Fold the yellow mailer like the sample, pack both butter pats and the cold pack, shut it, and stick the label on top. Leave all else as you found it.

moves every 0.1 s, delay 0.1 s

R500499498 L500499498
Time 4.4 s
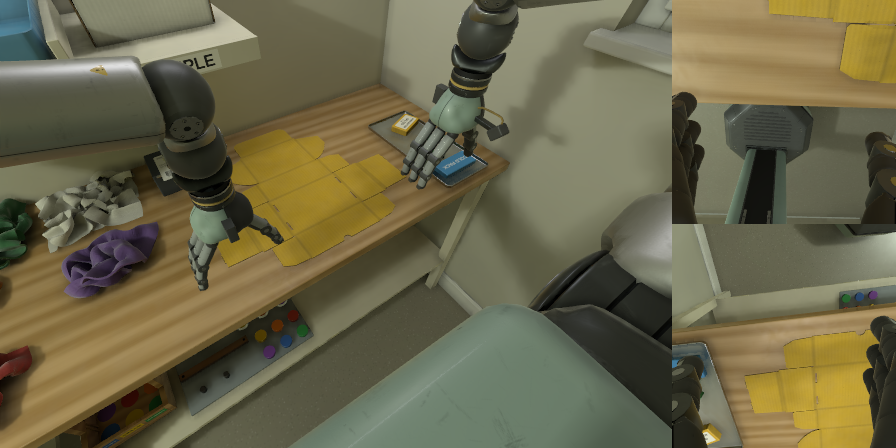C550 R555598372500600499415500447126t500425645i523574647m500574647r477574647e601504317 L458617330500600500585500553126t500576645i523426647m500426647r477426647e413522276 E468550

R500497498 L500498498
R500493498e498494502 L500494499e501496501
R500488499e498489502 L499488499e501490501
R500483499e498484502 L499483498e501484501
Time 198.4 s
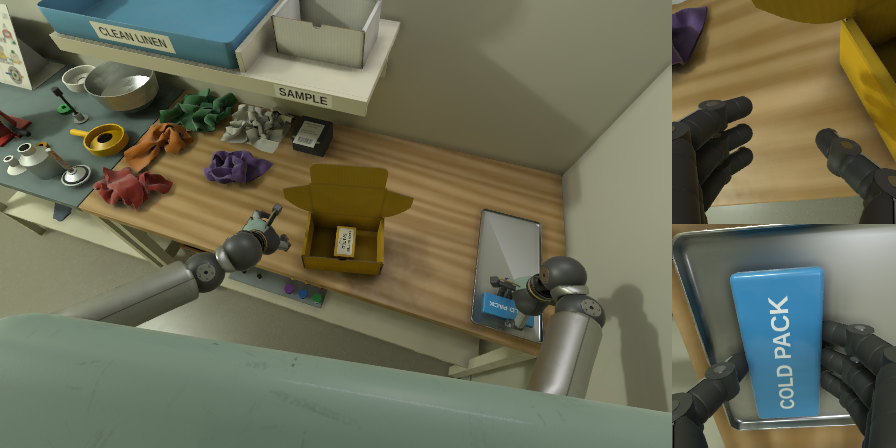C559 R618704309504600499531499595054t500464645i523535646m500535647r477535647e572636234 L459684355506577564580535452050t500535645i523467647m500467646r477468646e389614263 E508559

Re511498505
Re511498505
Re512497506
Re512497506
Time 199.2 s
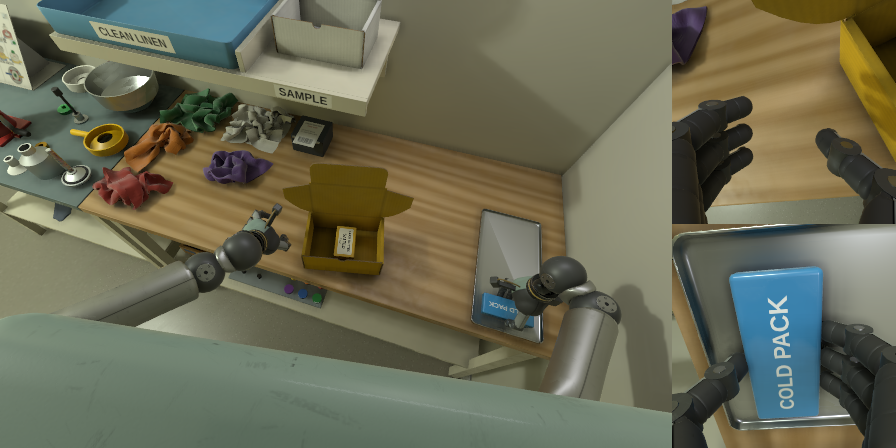C559 R618704308503600499531500595054t500464645i523535646m500535646r477535646e577635237 L459684355505577564580535452050t500535645i523467647m500467646r477468646e389614263 E508559

R495482502503500498500
R488475504506500496500
R475475511509499496500
R463479518511498496500
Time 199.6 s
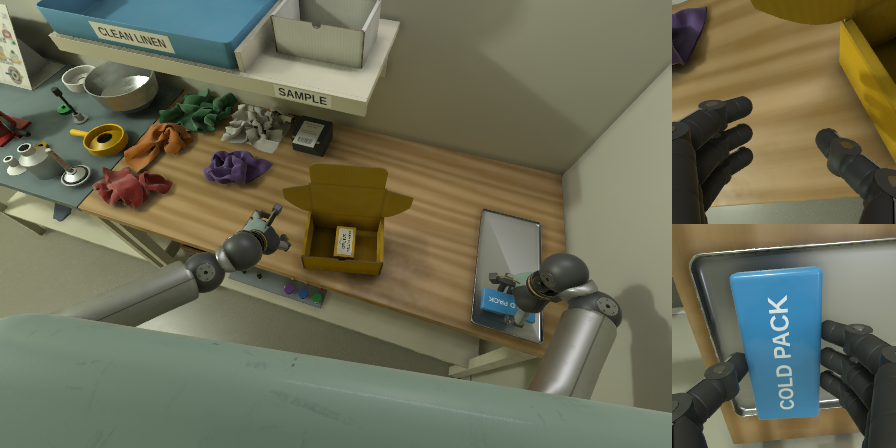C559 R614696310507600505531493595054t500463645i523535647m500535646r477535646e571636236 L459684355505577564580535452050t500535645i523467647m500467646r477468646e389614263 E508559

R454486524511496498500
R450493526509495500500e513499486
R447496528508495502500e517498493
R448496528508495503500e515498499
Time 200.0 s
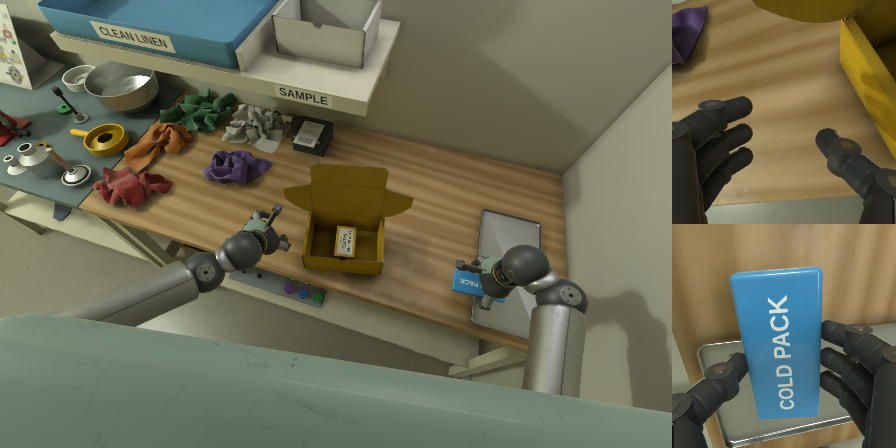C559 R593691322508597521524478594054t500463645i523535647m500535646r477535646e571636228 L459684355506577564580535452050t500535645i523467647m500467646r477468646e389614263 E508559

R448493526507495503500
R447489522506494503500
R447482517504494503500
R446477514502495503500
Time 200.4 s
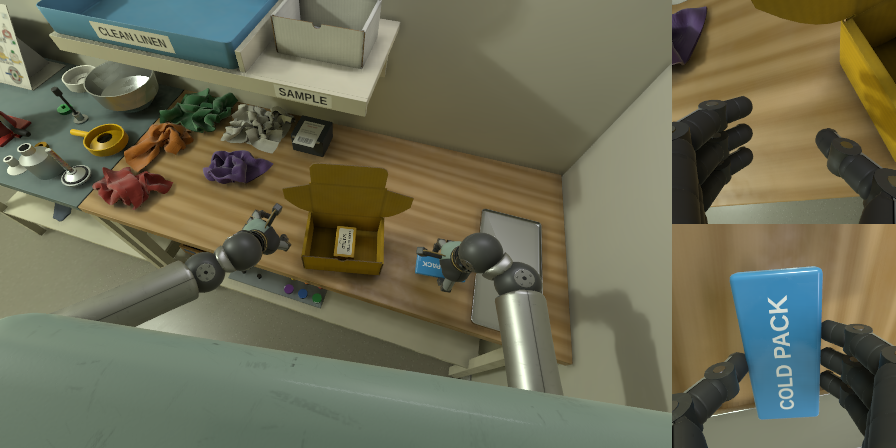C559 R570688332502595530518470594054t500463645i523535647m500535646r477535646e575636229 L459684355505577564580535452050t500535645i523467647m500467646r477468646e389614263 E508559

R445477513501495503500
R445479514500495503500
R446485515499495503500
R444490518499495502500
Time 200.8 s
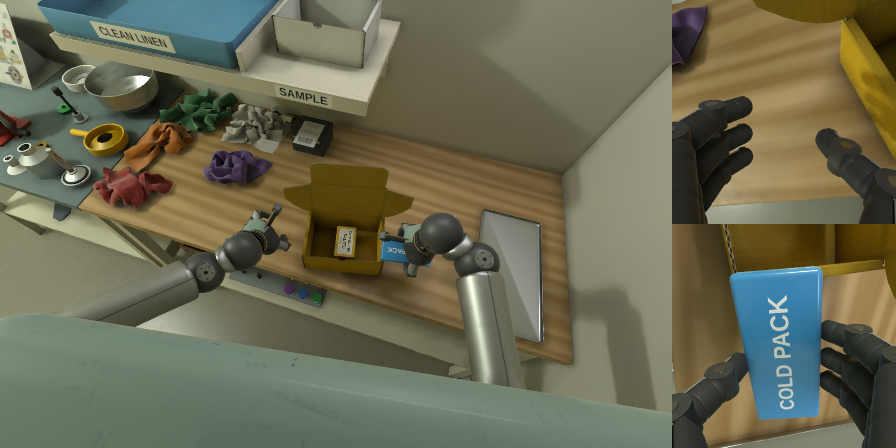C559 R546679339496595530512470595054t500463645i523535647m500535646r477535646e565636236 L459684355506577564580535452050t500535645i523467647m500467646r477468646e389614263 E508559

R449496518498496501500
R454500518497496500500
R458502517495497499500
R461503516494498498500
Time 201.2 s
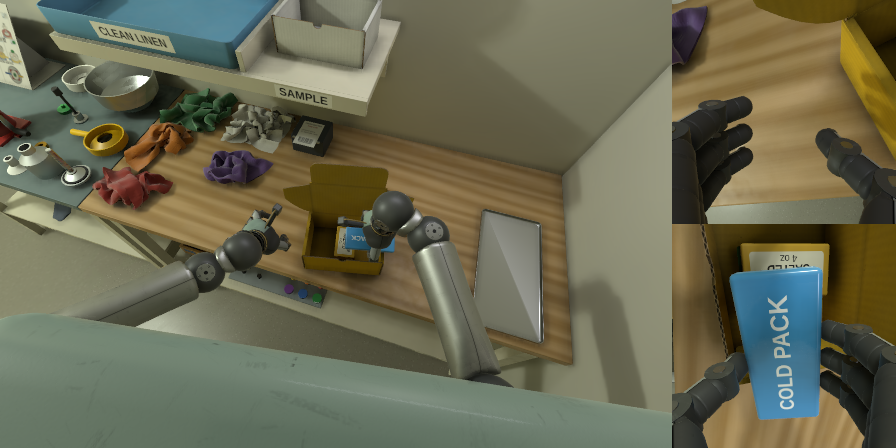C559 R523678347494596526506475597054t500463645i523535647m500535646r477535646e560634250 L459684355506577564580535452050t500535645i523467647m500467646r477468646e389614263 E508559

R467503514494499499500
R473502511495499499500e485485532
R484501506e492489521
hold
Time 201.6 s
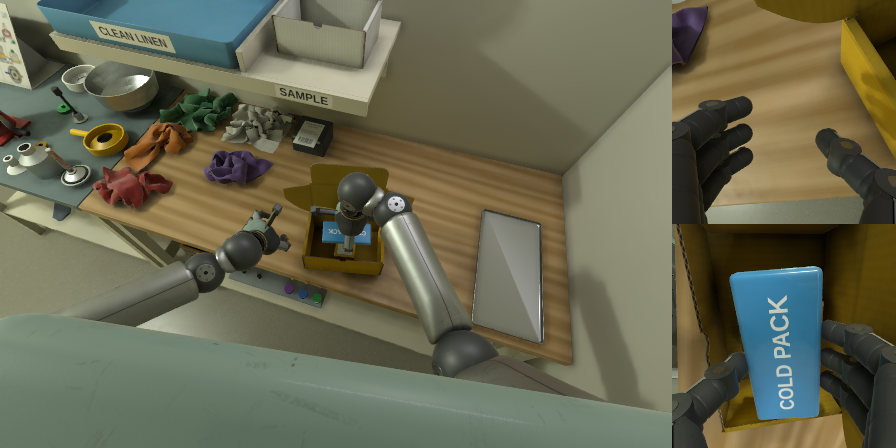C559 R510680352496598517504483598054t500463645i523535647m500535646r477535646e553629264 L459684355506577564580535452050t500535645i523467647m500467646r477468646e389614262 E508559

hold
R502498498
hold
hold
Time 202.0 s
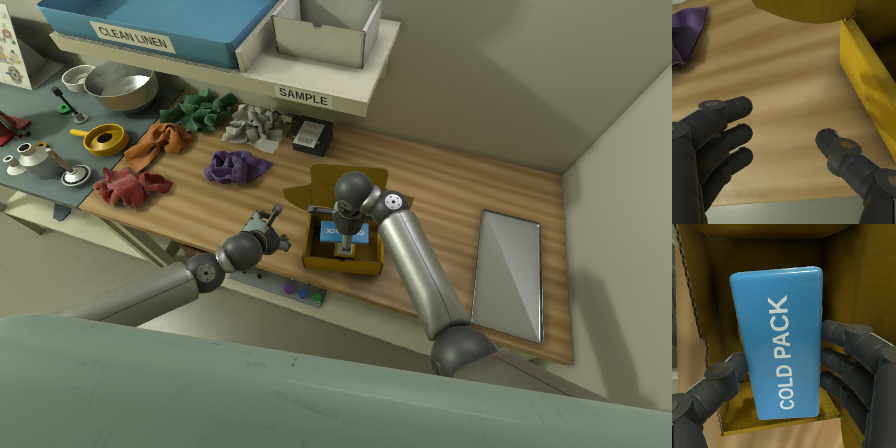C559 R509680353496598518504483598054t500463645i523535647m500535646r477535646e552628266 L459684355506577564580535452050t500535645i523467647m500467646r477468646e389614263 E508559

hold
hold
Re500497508
R501501499498500499500
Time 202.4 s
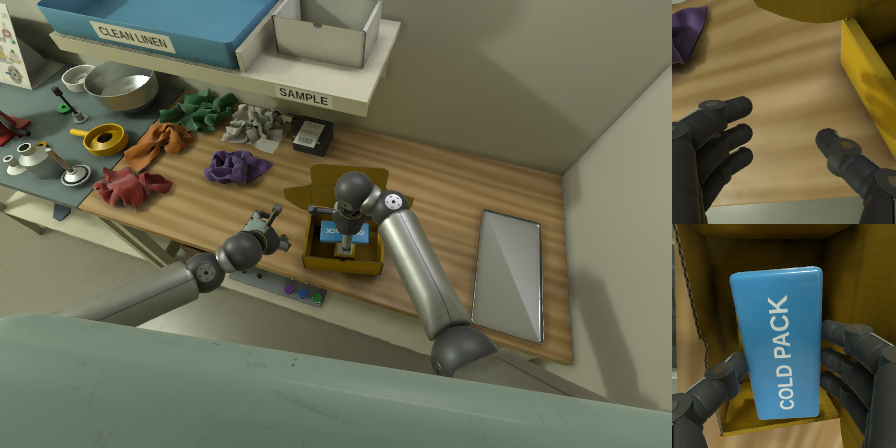C559 R509680353496598517504483598054t500463645i523535647m500535646r477535646e552628266 L459684355506577564580535452050t500535645i523467647m500467646r477468646e389614262 E508559

R501508499495500498500
R499517499492500497500
R499522499490500496500
R500522500491500496500
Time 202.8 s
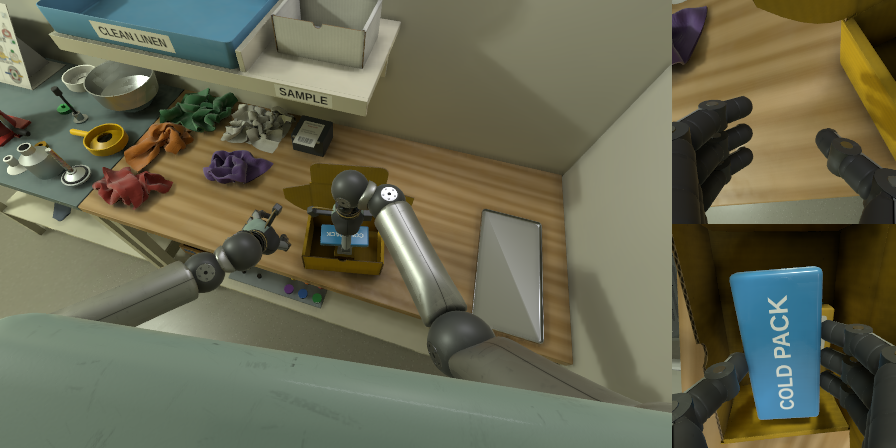C559 R509685353500600509504491600054t500463645i523535647m500535646r477535646e551625271 L459684355506577564580535452050t500535645i523467647m500467646r477468646e389614263 E508559

R501519499493500497500
R501513498
R501508498499500500500
R501505498
